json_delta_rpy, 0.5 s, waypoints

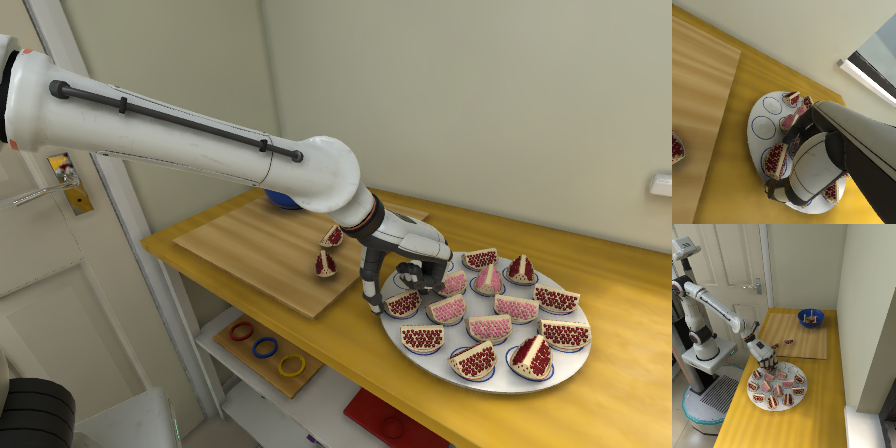R 592 3 42, -1 0 -100, 100 -9 -1, 48, tips 21 19 177, 21 114 178, 9 62 103, -14 58 88, -30 55 80. Base. Camera 282 -365 452, 41 77 -48, 86 -51 -9

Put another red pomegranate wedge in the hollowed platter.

{"arm": {"position": {"x": 1.4, "y": 37.5, "z": 44.5}, "rotation": {"roll": 0.2, "pitch": -0.1, "yaw": 6.4}, "thumb": {"thumb_x": 0.1, "thumb_y": -0.1, "thumb_z": 0.0}, "index": {"index_x": 0.1, "index_y": -0.1, "index_z": 0.0}, "middle": {"middle_x": 0.0, "middle_y": -0.2, "middle_z": 2.7}, "ring": {"ring_x": 0.0, "ring_y": 0.1, "ring_z": 5.0}, "little": {"little_x": 0.0, "little_y": 0.6, "little_z": 4.0}}, "base": {"forward": 0.1, "left": 0.2, "turn_left": 0.0}}
